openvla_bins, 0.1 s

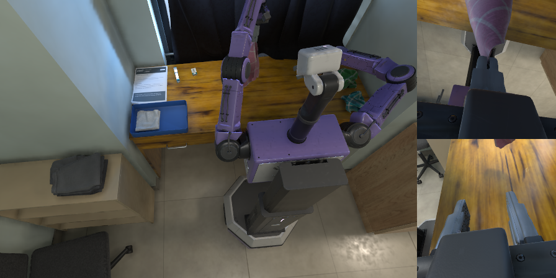R 473 -355 1277, -89 31 34, -12 -87 47, 50. L 201 -444 1052, 7 60 80, 99 -13 1, 2. Base. Camera 1179, -4 -47 -88

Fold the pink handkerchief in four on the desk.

128 128 128 128 128 128 135 127 128 128 122 125 116 1 128 128 128
